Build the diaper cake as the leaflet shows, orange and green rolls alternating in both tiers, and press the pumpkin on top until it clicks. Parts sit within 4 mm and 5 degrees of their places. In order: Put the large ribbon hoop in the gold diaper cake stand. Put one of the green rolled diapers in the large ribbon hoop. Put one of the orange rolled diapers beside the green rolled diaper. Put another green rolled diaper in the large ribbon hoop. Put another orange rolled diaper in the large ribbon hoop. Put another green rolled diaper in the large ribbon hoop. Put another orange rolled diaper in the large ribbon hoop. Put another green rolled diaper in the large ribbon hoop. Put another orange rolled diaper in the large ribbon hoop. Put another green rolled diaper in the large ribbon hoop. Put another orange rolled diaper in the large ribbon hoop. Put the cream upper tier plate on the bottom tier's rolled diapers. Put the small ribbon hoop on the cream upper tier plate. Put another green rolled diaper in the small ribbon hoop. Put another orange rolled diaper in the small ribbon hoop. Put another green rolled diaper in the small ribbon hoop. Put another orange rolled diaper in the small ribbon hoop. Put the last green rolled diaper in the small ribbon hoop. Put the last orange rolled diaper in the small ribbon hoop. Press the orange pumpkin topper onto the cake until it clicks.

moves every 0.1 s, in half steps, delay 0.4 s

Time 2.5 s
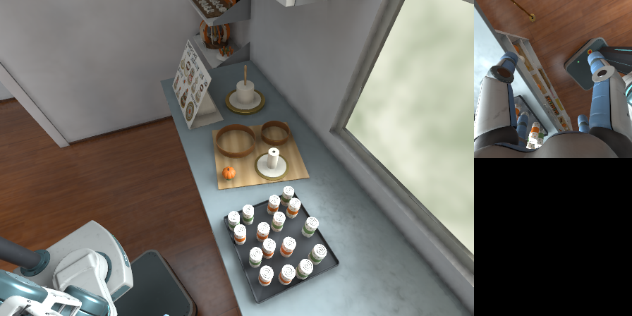C551 R471665250500600500434500575160t500407658i593500658m500593658r407500658e404608267

hold
E510503
E536510
E568520
E593527
E600529
E586524
E555516
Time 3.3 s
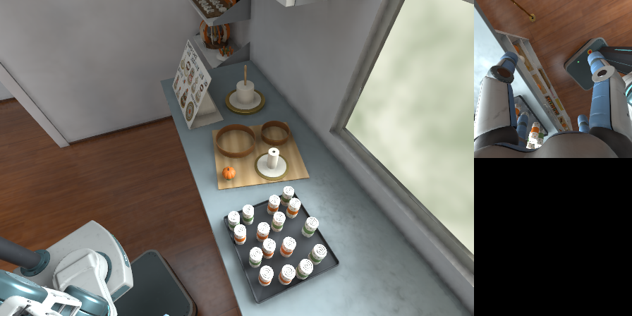C551 R471665250500600500434500575160t500407658i593500658m500593658r407500658e404608267

hold
hold
hold
hold
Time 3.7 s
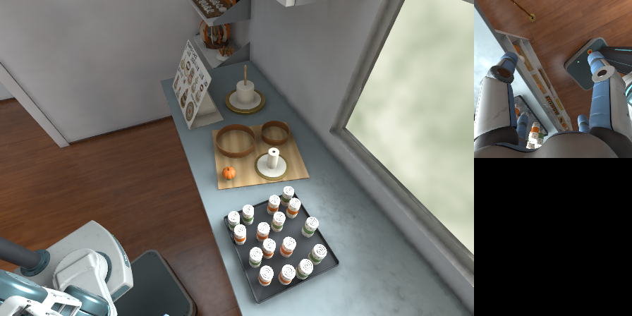C551 R471665250500600500434500575160t500407658i593500658m500593658r407500658e404608267

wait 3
R500492500e500492500
R500478500e500478500
R500462500e500464500
R500450500e500456504
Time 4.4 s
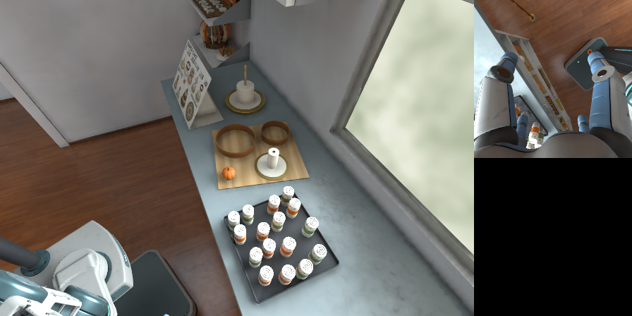C551 R471665250500600500434500575160t500407658i593500658m500593658r407500658e404608267

R500440500e499452511
R500444500e498454508
R500448500e499454502
R500452500e501456498
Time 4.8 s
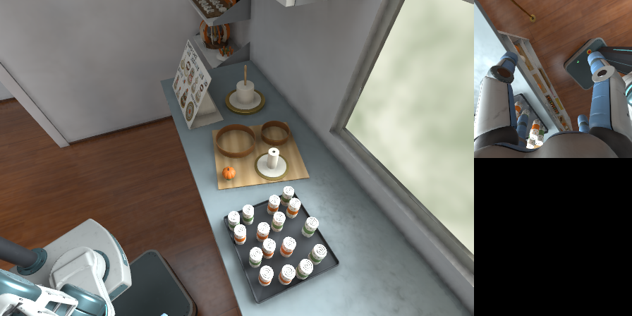C551 R471659250500600500434500575160t500407658i593500658m500593658r407500658e404604267

R500450500e503456499
R500452500e504456497
R500456500e505456496
R500464500e503456490
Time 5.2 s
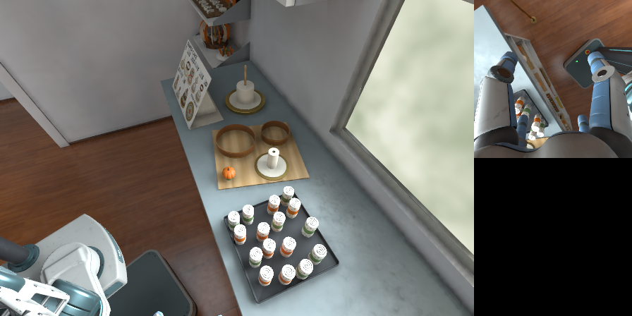C551 R471648249500600499434500575160t500407658i593500658m500593658r407500658e403594268

R500476500e503468490
R500492500
hold
hold
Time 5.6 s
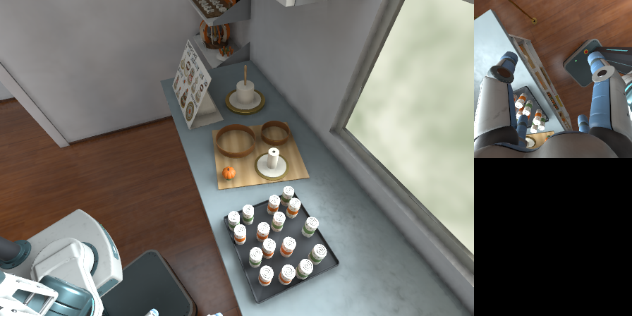C551 R471638250500600500433500575160t500407658i593500658m500593658r407500658e403584268

hold
hold
B501500505
B503500515
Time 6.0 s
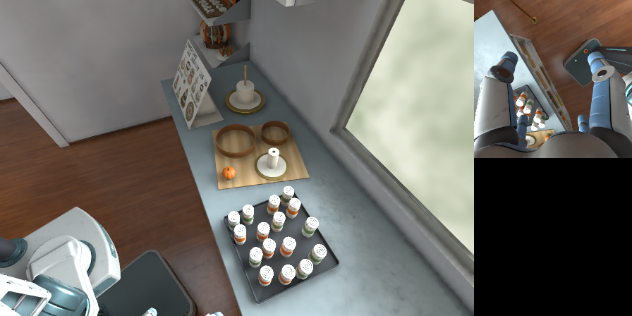C551 R471636250500600500434500575160t500407658i593500658m500593658r407500658e404580266

B506500528
R501500503 B509500541
B511501551
R501498503 B512501560
R500498503 B514501566
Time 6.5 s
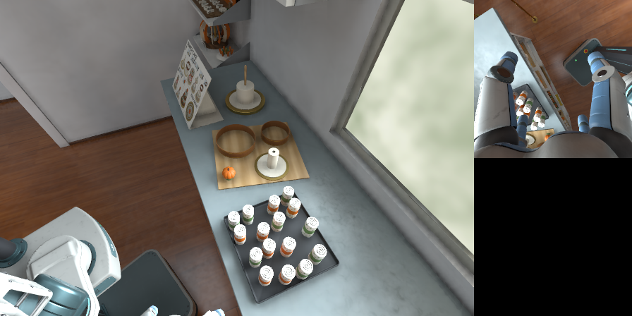C551 R472636252500600500432500574160t500407658i593500658m500593658r407500658e404580268

B515501570
B516501573
B516501575
B515501574
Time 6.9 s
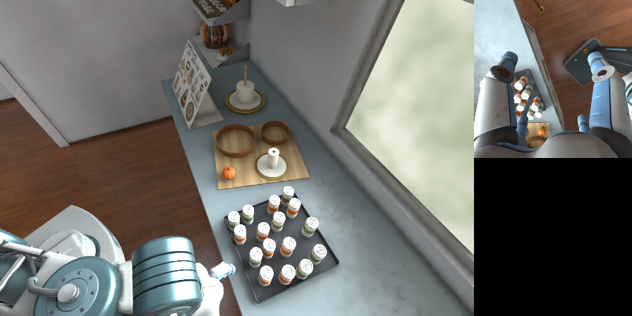C551 R480637273500600500422500562160t500407658i593500658m500593658r407500658e411580278

B515501570
B514501564
B512501556
B510501547
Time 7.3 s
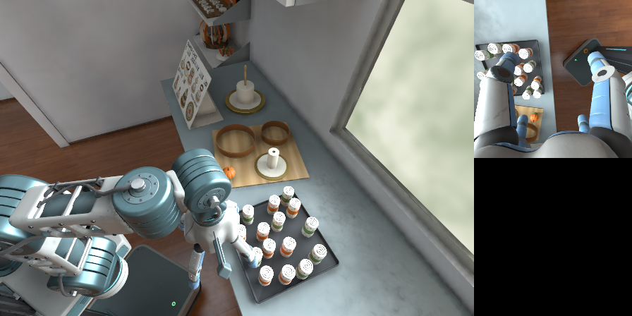C551 R486636306500600500410500543160t500407658i593500658m500593658r407500658e418580295

B508501536
B505500524
R501500497 B503500512
R500500496 B505500503
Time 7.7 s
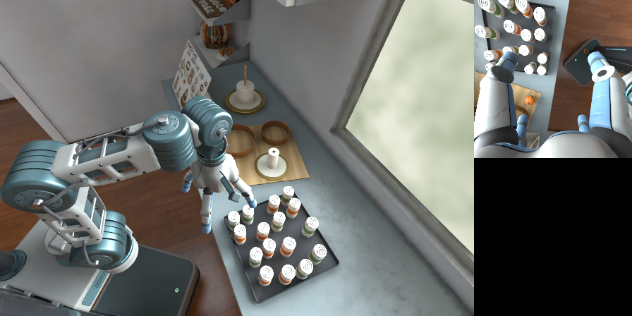C551 R485636336500600500403500524160t500407658i593500658m500593658r407500658e420580311

B514500500
B527500499
B540500499
B549500500
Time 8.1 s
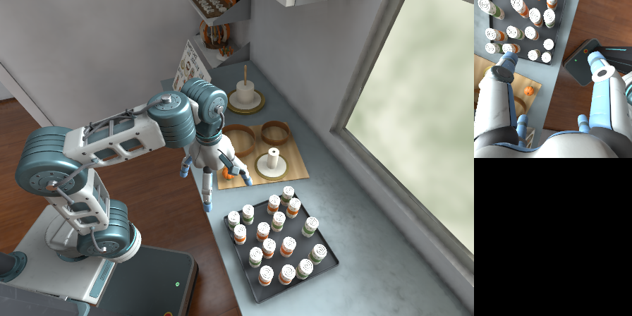C551 R483636348500600500401500517160t500407658i593500658m500593658r407500658e420580318

B556500500
R500500500 B559500500
B559500501
B556500501
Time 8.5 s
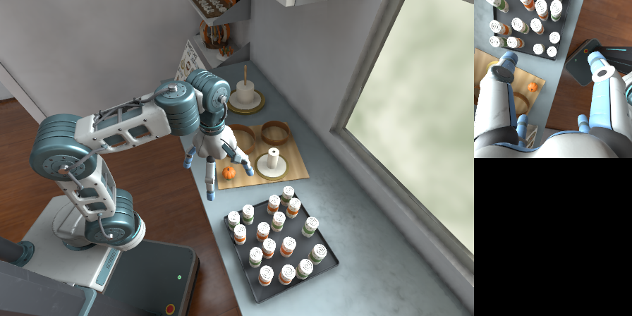C551 R485636358500600500401500516160t500407658i593500658m500593658r407500658e422580329

B549500501
B539500500
B527500500
B513500500
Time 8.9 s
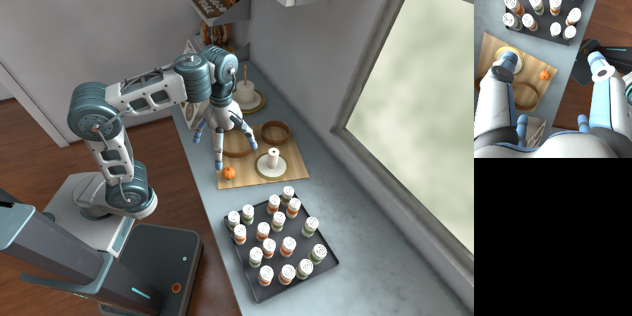C551 R490636387500600500401500516160t500407658i593500658m500593658r407500658e427580360

B503500497
B501500491
B504500481
B506500471
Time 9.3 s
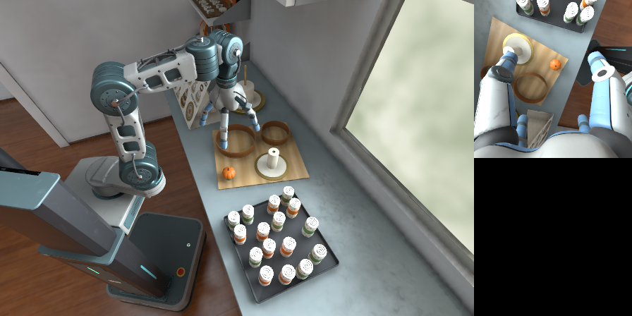C551 R492636402500600500401500516160t500407658i593500658m500593658r407500658e429580372

B507500462
B509500454
R501500497 B511500446
B512499439
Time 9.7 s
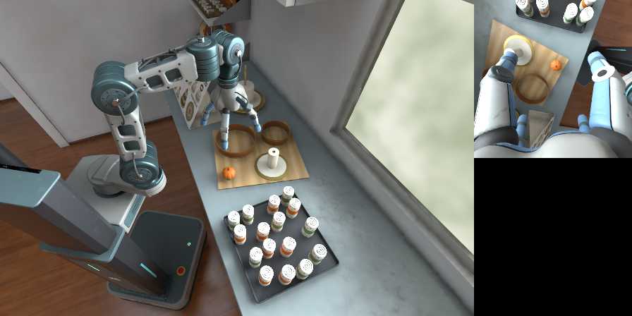C551 R494636399500600500402500520160t500407658i593500658m500593658r407500658e430580372

B513499434
B514499430
B515499426
B516499422
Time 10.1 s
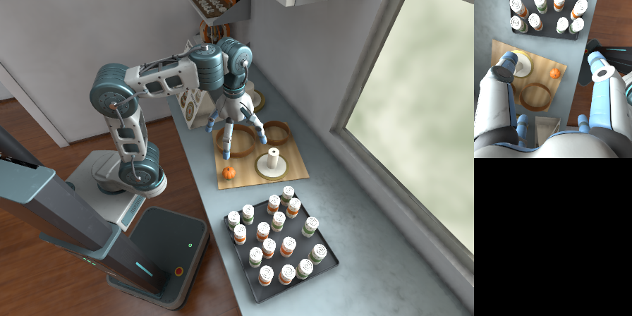C551 R498636388500600500405500532160t500407658i593500658m500593658r407500658e431580369

B516499420
B516499419
B516499420
B516499421
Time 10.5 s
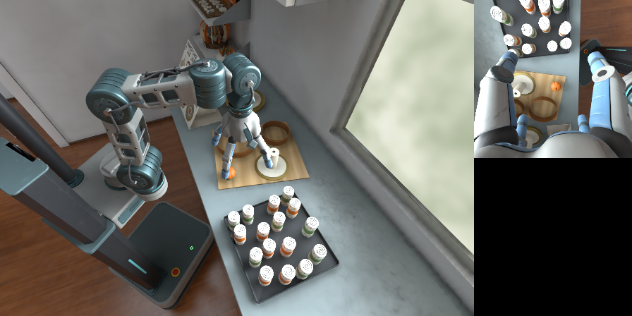C551 R502636367500600500414500552160t500407658i593500658m500593658r407500658e432580363

R500500500 B516499424
B515499428
B514499433
B512499438
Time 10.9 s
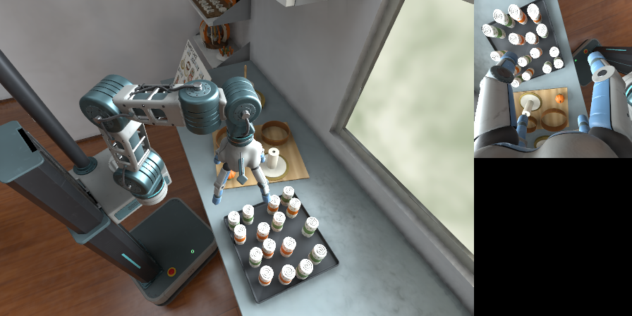C551 R500636344500600500429500571160t500407658i593500658m500593658r407500658e432580357

B511499445
B510499453
B508499461
R502498502 B506500469
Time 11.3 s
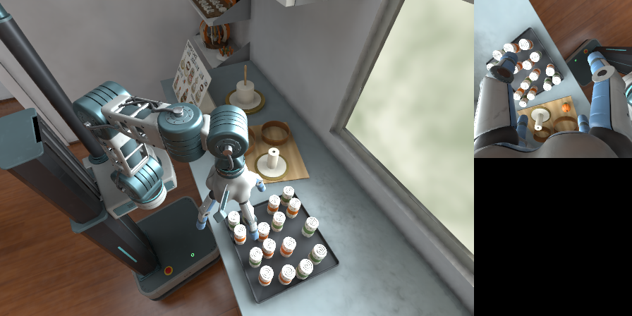C551 R495637324500600500447500585160t500407658i593500658m500593658r407500658e431580352

B505500478
B503500488
R502500502 B502500496
B508500500
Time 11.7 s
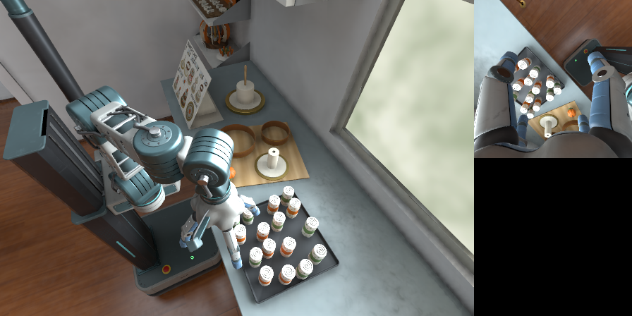C551 R488637311500600500460500592160t500407658i593500658m500593658r407500658e429580348

B515500501
B514500501
hold
hold
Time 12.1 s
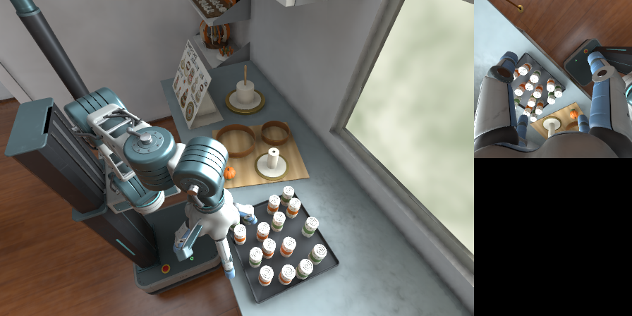C551 R486636307500600500465500594160t500407658i593500658m500593658r407500658e429580347

hold
hold
hold
hold
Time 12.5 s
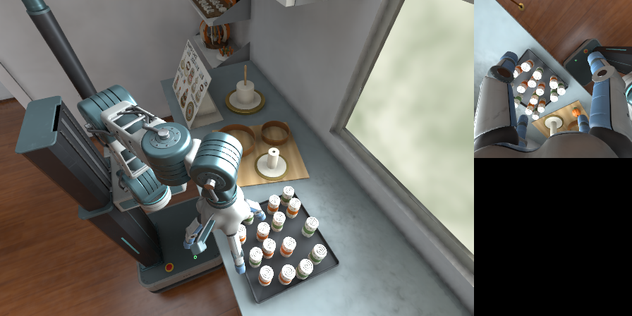C551 R491636310500600500464500593160t500407658i593500658m500593658r407500658e434580349

hold
hold
hold
hold
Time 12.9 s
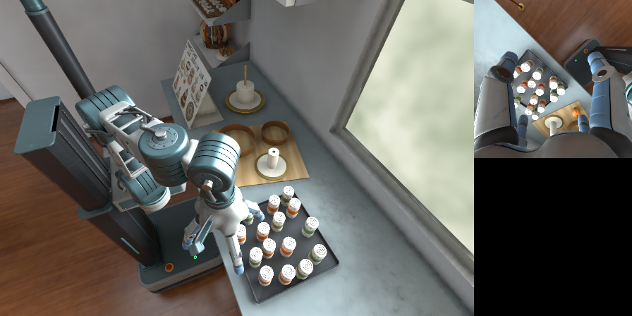C551 R491636309500600500464500593160t500407658i593500658m500593658r407500658e433580349

Re492500501
hold
R499500504t500508500i492500500m500492500r508500500e486500498
R500504516t500512500i488500500m500488500r512500500e475502490
R499510536t500511500i489500500m500489500r511500500e465504489
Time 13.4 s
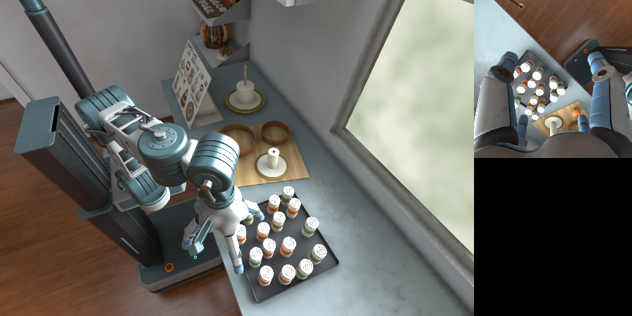C551 R491636309500600500464500593160t500407658i593500658m500593658r407500658e433580349

R498518558t500511499i490500499m500490499r510500499e461502503
R497528576t500511500i489500500m500489500r511500500e465496521
R499534591t500511500i489500500m500489500r511500500
R500536601t500512500i489500500m500489500r511500500
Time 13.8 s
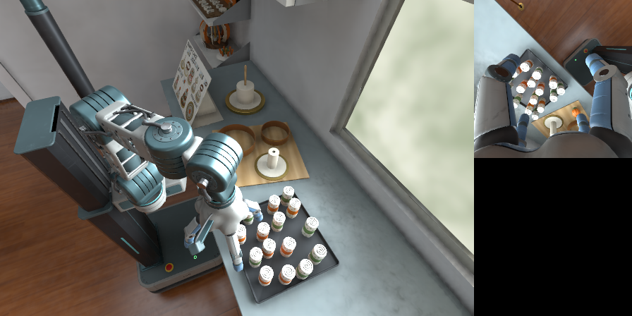C551 R491637311500600500464500593153t500414658i586500658m500586658r414500658e430580348

R497536607t500511500i489500500m500489500r511500500
R497536609t500511500i489500500m500489500r511500500
R499538609t500512500i489500500m500489500r511500500
R499538609t500512500i489500500m500489500r511500500
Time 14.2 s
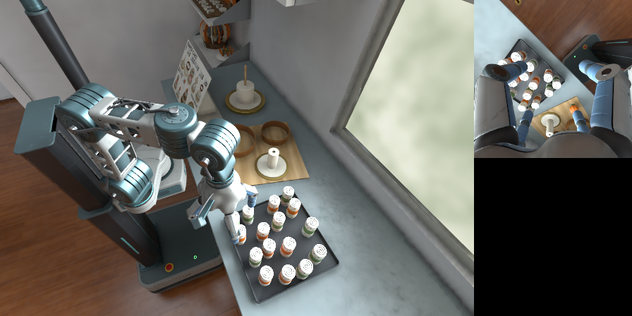C551 R490643328500600500465500594123t500430658i572500658m500572658r428500658e421580352

R499538609t500512500i488500500m500488500r512500500
R499538609t500512500i488500500m500488500r512500500
R499538609t500512500i488500500m500488500r512500500
R499538609t500513500i487500500m500487500r513500500
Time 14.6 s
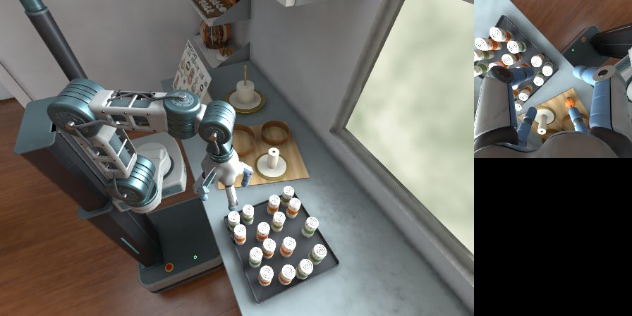C551 R489650348500600499465501594098t500443658i560500658m500560658r440500658e417580354

R499538609t500513500i487500500m500487500r513500500
R499538609t500506500i487500500m500487500r513500500
R498538611t500506500i489500500m500492500r511500500
R498538611i494500500m500494500r506500500
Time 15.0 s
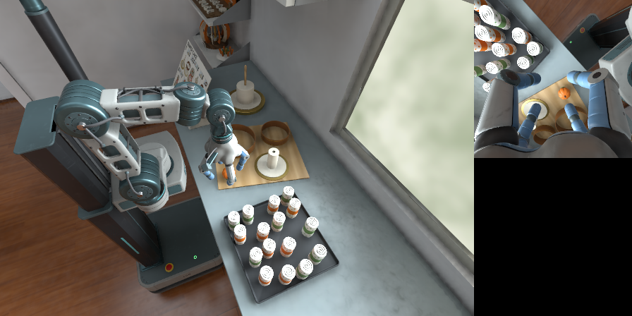C551 R488659371500600499465501594069t500458658i547500658m500547658r453500658e420580353

R498538611t500504499i496500498m500495498r504500498
R497538609t500501500i498500500m500497500r502500500e559504557
R497536607m500498500
R496534600
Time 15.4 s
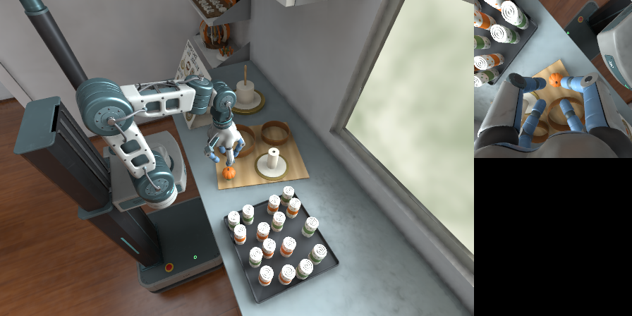C551 R488668396500600499465501594042t500471658i530500658m500531658r470500658e434580358

R501528581
R501520553
R499508524
hold
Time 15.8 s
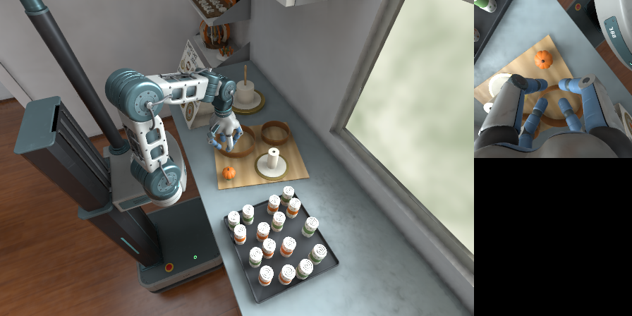C551 R486676418500600499465501594036t500473658i528500658m500528658r472500658e446581370

hold
R500500500
hold
hold
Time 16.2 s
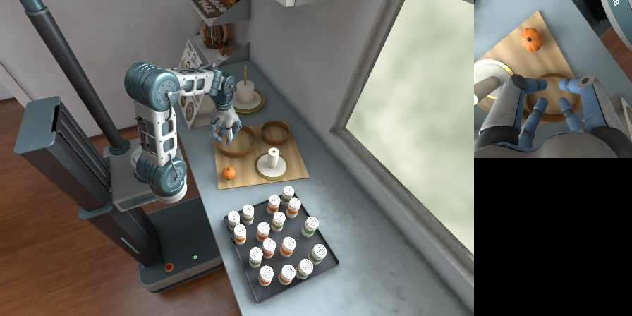C551 R486679428500600499465500593036t500473658i528500658m500528658r472500658e450582375

R500512500
R500528500
R502556500
R502578500
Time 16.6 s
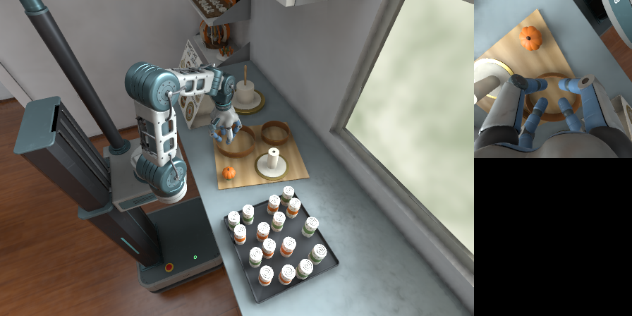C551 R486679428500600500464500593036t500473658i528500658m500528658r472500658e450582375

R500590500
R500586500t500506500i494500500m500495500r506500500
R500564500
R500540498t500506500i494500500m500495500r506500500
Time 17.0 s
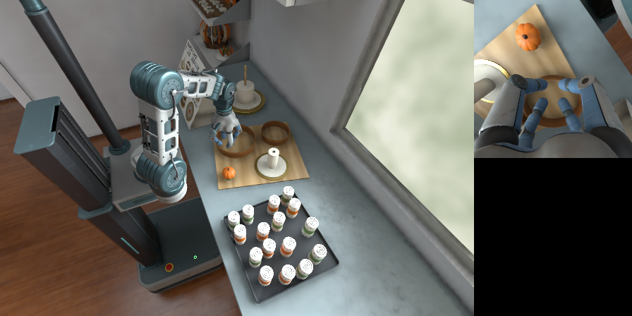C551 R487688428500600500464500593036t500473658i528500658m500528658r472500658e452582378

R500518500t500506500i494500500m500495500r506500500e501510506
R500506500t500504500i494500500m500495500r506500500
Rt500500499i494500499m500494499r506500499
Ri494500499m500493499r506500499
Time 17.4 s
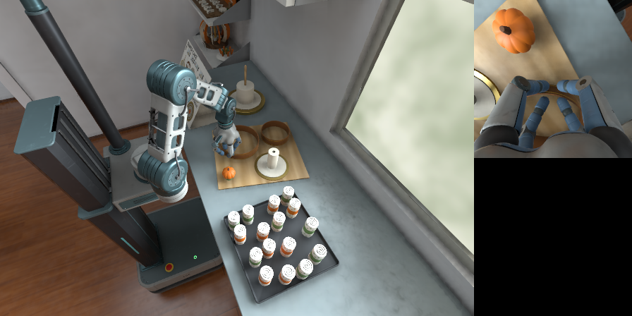C551 R487704428500600500464500593027t500478658i523500658m500524658r477500658e458586387

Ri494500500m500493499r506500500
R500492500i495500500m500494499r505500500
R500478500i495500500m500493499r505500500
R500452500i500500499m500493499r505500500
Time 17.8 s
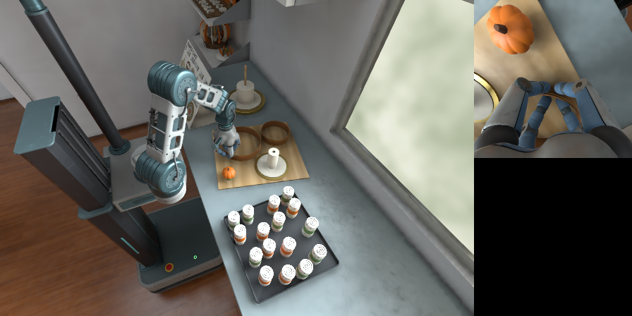C551 R487705428500600500465500594022t500479658i516500658m500520658r484500658e458588387

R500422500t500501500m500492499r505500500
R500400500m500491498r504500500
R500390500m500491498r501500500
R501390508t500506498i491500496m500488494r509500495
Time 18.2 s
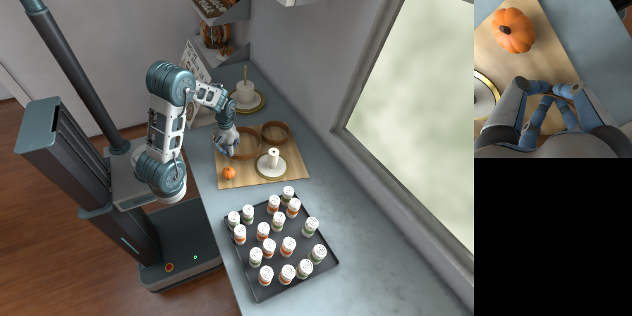C551 R487702428500600500465500594020t500478658i512500658m500517659r490500658e457587386

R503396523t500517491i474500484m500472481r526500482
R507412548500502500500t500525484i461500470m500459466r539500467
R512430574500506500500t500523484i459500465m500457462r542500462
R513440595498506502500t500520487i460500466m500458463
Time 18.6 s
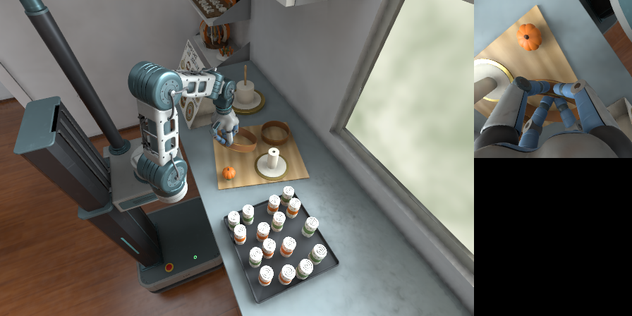C551 R487681428500600500465500593016t500479658i515500658m500514660r491500659e451582377

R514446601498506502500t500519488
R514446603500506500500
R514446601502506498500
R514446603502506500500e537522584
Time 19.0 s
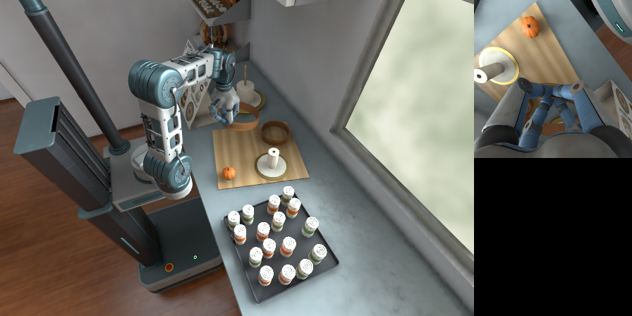C551 R488663440500600500467500594005t500487653i511500656m500511658r493500658e452581377

R514446603500508500500
R516452603t500518489r542501462
R515462607500506498500
R515476611502508500500
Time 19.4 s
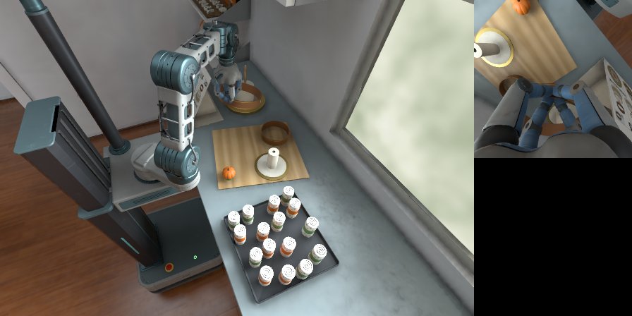C551 R491652461500600500470500596004t500487653i510500656m500511658r493500658e460583393

R514490613502508500500i461501467r542501461e518514614
R514502613500506498500
R515512611500506498500t500517490i461501466r542501460
R515514595502506498500i461501466r541500463
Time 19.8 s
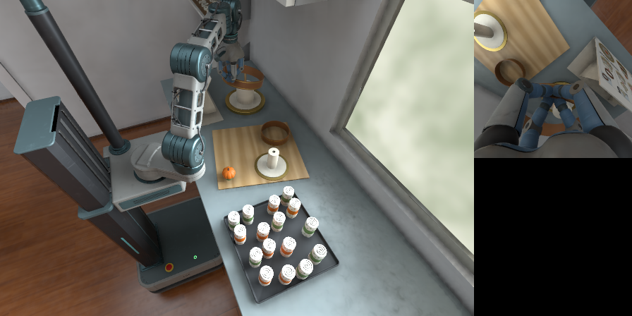C551 R494642483500600499475501597004t500487653i510500656m500511658r493500658e467588414

R511512568
R507508539i461501466
Ri461501466
Ri461502466m500459464
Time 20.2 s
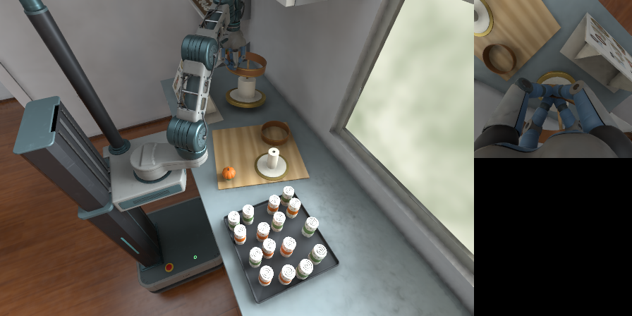C551 R496642505499600499480501598005t500487654i510500656m500511658r493500657e471593438

Ri460502466
R501502504i460502465
Ri460502465
Ri460502465
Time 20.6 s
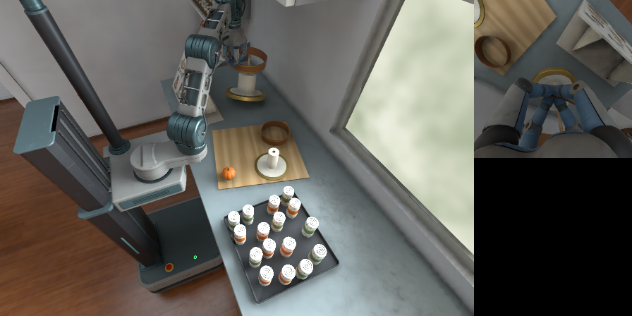C551 R497643512500600500481500598005t500487654i510500656m500510658r493500657e472596447

Ri460502465
Ri460502464
Rt501517490i460502464
Ri460502464
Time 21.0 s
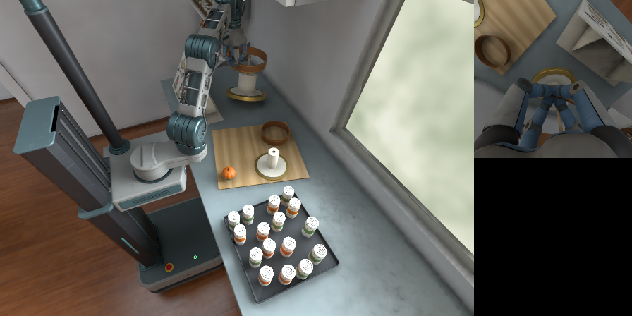C551 R497643512500600500481500598005t500487654i510500656m500511658r493500657e472596447

Ri460502464
R502504502t501516491i460503464
R499506494t501516491i459503464
R498508488i459503463
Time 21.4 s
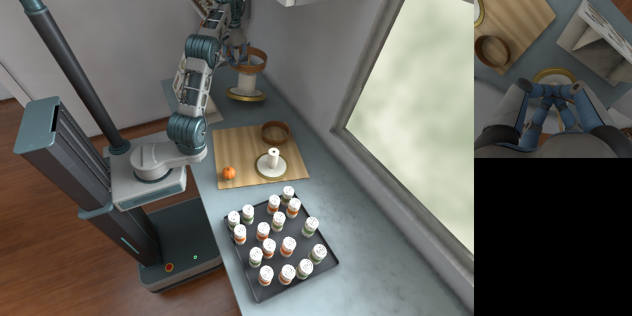C551 R497643512500600500481500598005t500487654i510500656m500511658r493500657e472596447

R497508481t501516490i459503463
R495508479t501516490i459503463
R495510477t501516491i459503463
R495510477t501516491i459503463
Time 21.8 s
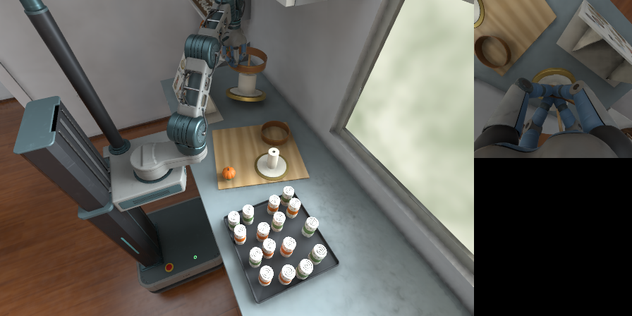C551 R497643511500600500481500598005t500487654i510500656m500511658r493500657e471596446

R495510479t501516491i459503463
R495510479t501516490i459503462m500458463
R495510479t501516491i459503462
R497510481t501516491i459503462
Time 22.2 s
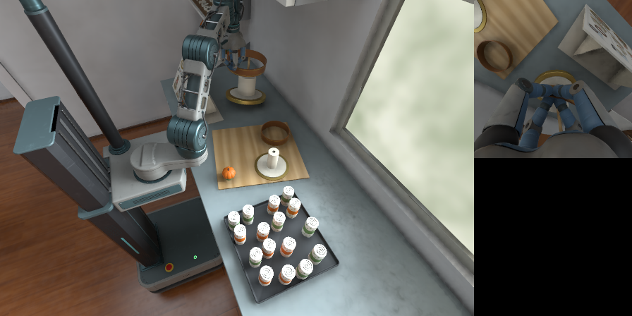C551 R495645506500600501481499598005t500487654i510500656m500511658r493500657e471594440

R496508483t501516491i459503462
R496510483t501516491i459503462m500458462
R496510483t501516491i459503462
R496508485t501515492i459504462
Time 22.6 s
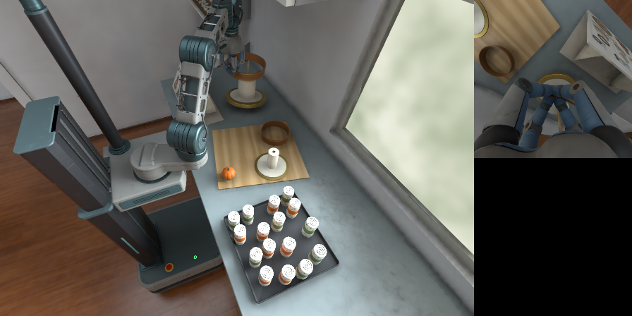C551 R494646501500600501482500598005t500487654i510500656m500511658r493500657e470592434

R498508488t501515492i459504462
R497508490t501515492i459504462
R497508490t501515491i459504461m500457461e495490491
R497508492t501515492i459504462
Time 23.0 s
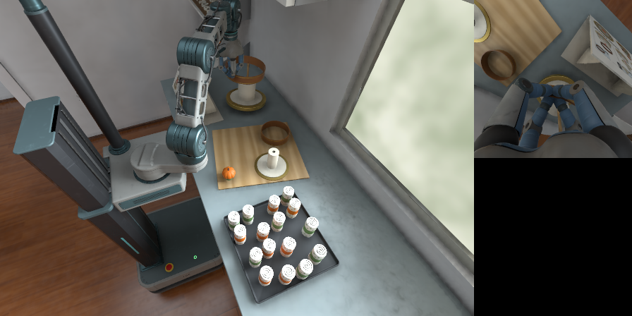C551 R493648496500600500482500598005t500486654i510500656m500510658r493500657e469591429

R497508492t501515492i459504462
R499508490t501515492i458504461
R498506488t501514492i458504461m500457460
R496506487t501514492i458504461
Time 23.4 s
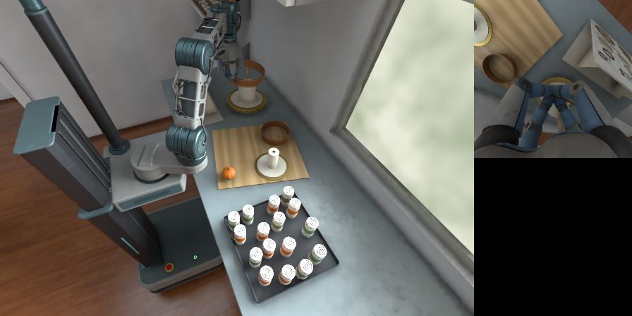C551 R493649493500600500482500598005t500487654i510500656m500510658r493500657e468589426

R496506487t501514493i459504462
R498504486t501514493i460504463m500459464r541499463
Rt501514493i460504463r541499463
R499500496t501513492i459504462
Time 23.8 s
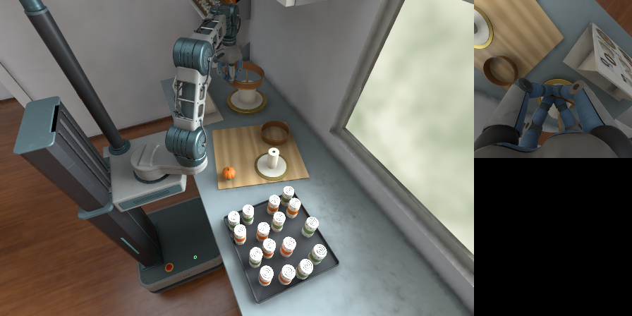C551 R492650490500600500482500598005t500487654i510500656m500510658r493500657e468588423

Rt501513492i459504462
R500500500t501513493i459504462
Rt501513493i459504462
Rt501513493i459504461
